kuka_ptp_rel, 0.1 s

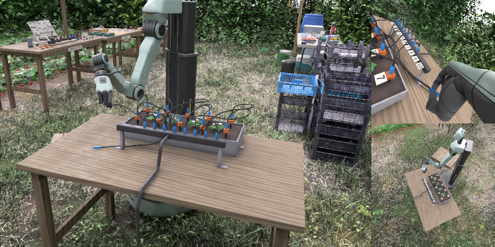R joints -22 23 116 34 -107 -29, 507 312 933, -2 10 -99, 32 94 9, 0, tips 23 42 128, 25 65 131, 8 54 76, -14 51 67. Torso joints 564. Base. Camera 1045 1854 1507, -51 -77 -38, -84 54 3

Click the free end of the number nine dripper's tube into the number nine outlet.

PTP_REL {A1 -1.83, A2 2.67, A3 -3.83, A4 1.11, A5 -0.25, A6 -2.68}
GRIP(0.2)
